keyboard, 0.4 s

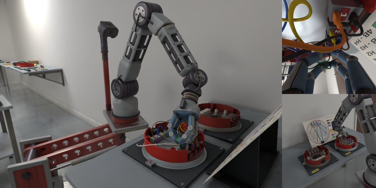R 126 330 572, -34 70 -63, 79 -15 -59, 3, tips 18 -10 145, 18 9 147, -18 10 147, -18 -6 145. Base. Camera 414, -1 27 96, 100 2 0

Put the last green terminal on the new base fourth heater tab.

> x3 thumb 0 20 -10 index 0 -31 -22 middle 0 -16 -14 ring 0 13 -11
